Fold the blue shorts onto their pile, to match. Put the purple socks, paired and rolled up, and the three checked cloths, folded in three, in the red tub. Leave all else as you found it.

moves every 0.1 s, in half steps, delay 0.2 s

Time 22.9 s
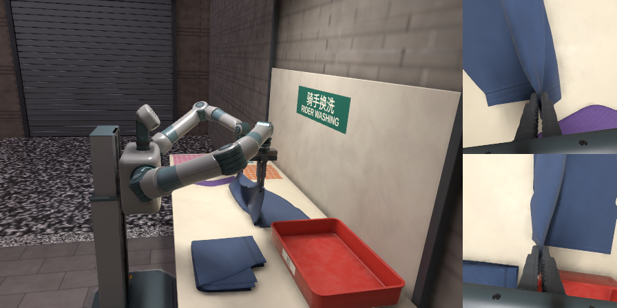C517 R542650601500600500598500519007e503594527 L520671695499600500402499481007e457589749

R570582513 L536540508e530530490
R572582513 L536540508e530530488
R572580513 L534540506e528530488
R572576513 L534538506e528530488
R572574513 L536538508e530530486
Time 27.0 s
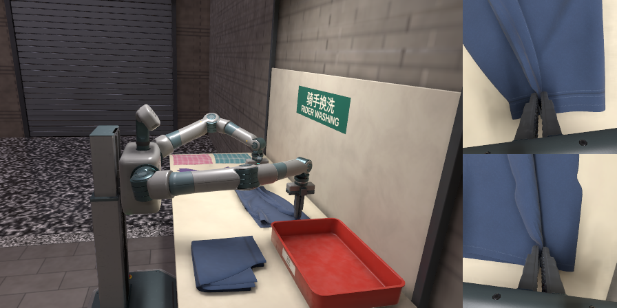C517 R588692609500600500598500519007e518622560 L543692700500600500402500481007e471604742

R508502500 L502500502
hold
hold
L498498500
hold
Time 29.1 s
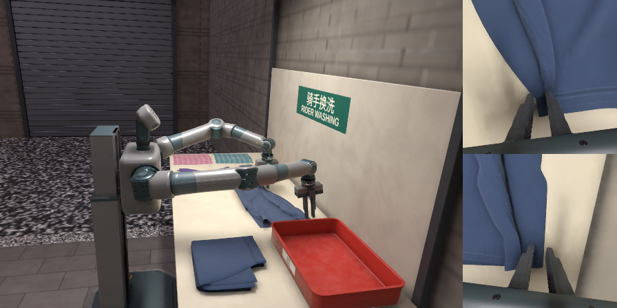C517 R607693612519598503596481519023e518626570 L560694703499600500402499482023e480611732

R520476502502500490500 L524478504
R510468502 L516468502
R504462500502500496503 L512464502500498500503
R500462500 L508464502
R500464500500500496500 L506468502
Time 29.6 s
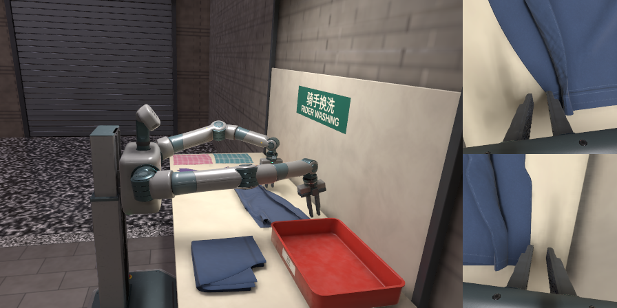C517 R612689613524597504595475518029e518625572 L565690704500600500402500482029e483612728

R498472500500500498500 L504474500
R496480500 L502480500
hold
L500492500
hold
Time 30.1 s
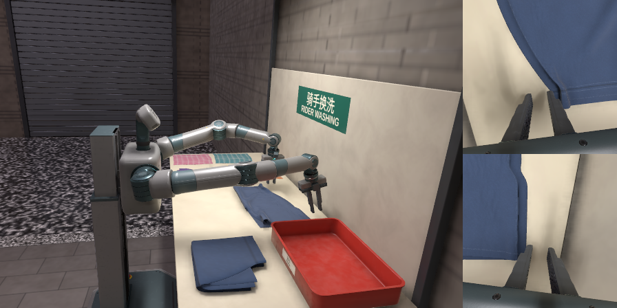C517 R612684613525597505595474518029e518623573 L566686704500600500402500481029e483611726

R496496498
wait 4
L496498498
R494498498
hold
hold
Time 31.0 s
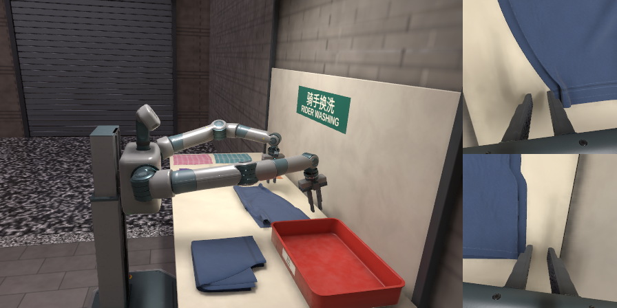C517 R612684613525597505595474518029e518622573 L566685704500600500402500481029e483611725

hold
R490492504498494500503 L492492490500494498503
R484488510496486500506 L484486478500488496506e494482502
R476480518494474502500 L476478464498478494500e486470508
R470474524492464504503 L468472452498468492503
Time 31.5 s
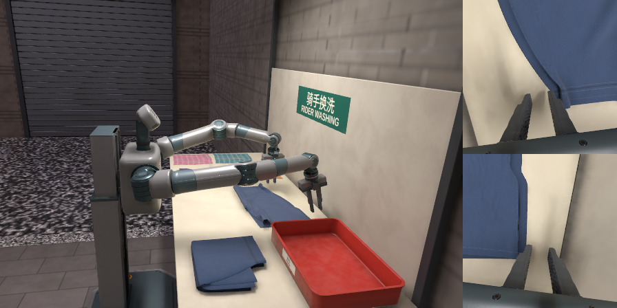C517 R612684614525597504594475521035e518622572 L566685703501600500402501479035e483609726

R466472528492458504500 L463470442498462490500
R464472530490456504503 L461470438498460490503
R464476530490456504500 L459472438498460490500
R464478532490454506504 L461474438498460490503
R464480532490454506500 L461476438498460490500
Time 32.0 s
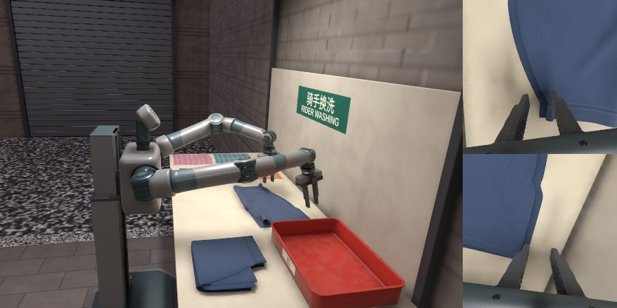C517 R605678620521598505585480549045e517619574 L559679691508600500412507454044e478600729

R466482532490454506503 L463478438498460490504
R464484532490456504500 L463482438496460490500
R464488532490456504503 L463486438496460490503e490458476
R466490532490456504500 L463490438496458490500
R466494534490456504500 L463494436496458490500
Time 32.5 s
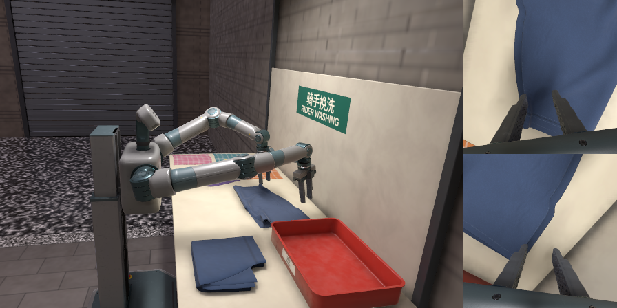C517 R600676626517599504568486572051e516617579 L552676681514599501426511433051e474591727

R464498534492456504500 L463498434494458490500
R462500536494458504505 L461498430492458488505
R460502540496458502500 L459500426490456488500
R458502542496460502500 L459502422490456488500
R456504544496460502500 L459504420488456488500
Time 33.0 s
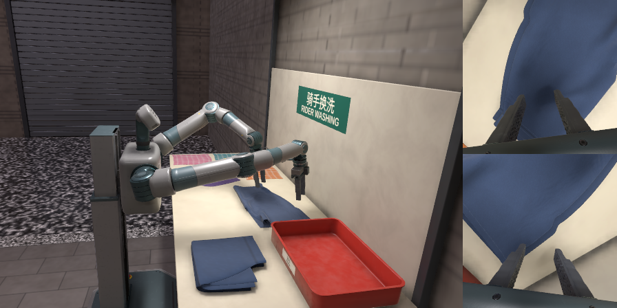C517 R594675634513599503544492589056e516616582 L546675667521598503450513415056e472582721

R458506544494460502505 L459506420488456488505
R458508544494460504500 L459508422488456488500
R460510544494460504503 L459510424490456488500
R462512540496460504500 L463512430490456488500e501476432
R466514536496460502500 L467514436490458488505e507488442
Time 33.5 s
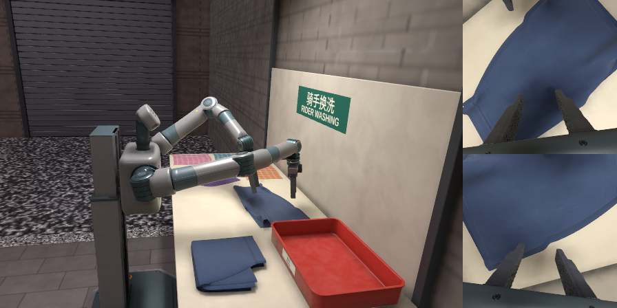C517 R585677643510599502515496599064e515616584 L537677651529596503481509402061e470574709

R470518530496458502500 L473518446488456488500e507494448
R476520526496460502504 L478520454488458488500e505492446
R482524518496462502500 L482524468490460488500e506494450
R488530512496468502500 L488528480492466490500e514510468
R494546506 L492542488494476494500e528532488
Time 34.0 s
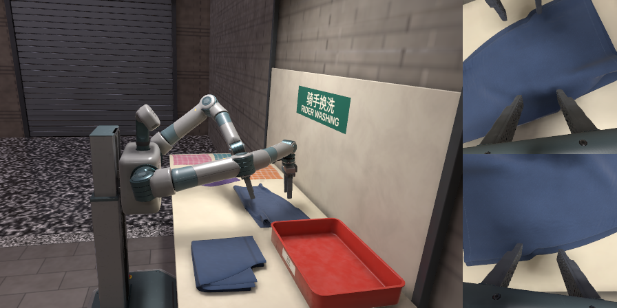C517 R581681649508600502488499599068e515618587 L533681641536593506510502401066e470570698

R496562502498488500500 L496554496496488496503e534544498
R498564500 L498556498
R498554500 L498546500
R498532500 L496528498
hold
